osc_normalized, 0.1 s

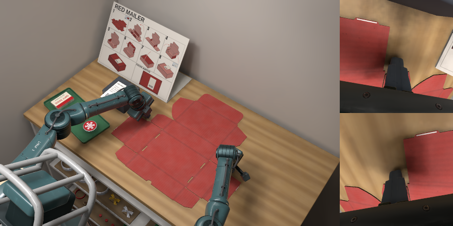R 706 -184 795, 37 1 -93, -93 0 -37, 0. L 710 244 795, 38 0 -92, 92 -1 38, 0. Base. Camera -123 -514 2141, 51 39 -76, 62 -78 1

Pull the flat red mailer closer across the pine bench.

[-0.007, -0.003, 0.000, 0.000, 0.000, 0.000, 1.00, -0.004, 0.000, 0.003, 0.000, 0.000, 0.000, 1.00, 0.000, 0.000, 0.000]
